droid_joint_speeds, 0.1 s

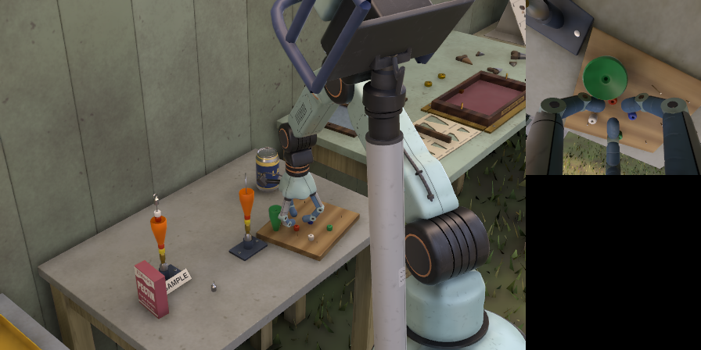R joints 15 42 93 3 38 63, 507 -146 48, 0 0 -100, 16 -99 0, 26, tips 0 -21 133, 18 10 133, -18 10 133. Torso joints 287. Base. Camera -591 917 1119, 65 -56 -52, -66 -75 -2

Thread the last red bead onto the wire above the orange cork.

[0.00, 0.09, -0.01, 0.01, -0.08, 0.00, 0.82, 0.000, 0.000, 0.000, 0.000, 0.000, 0.000, 0.000, 0.000, 0.000, 0.000, 0.000, 0.000, 0.00]
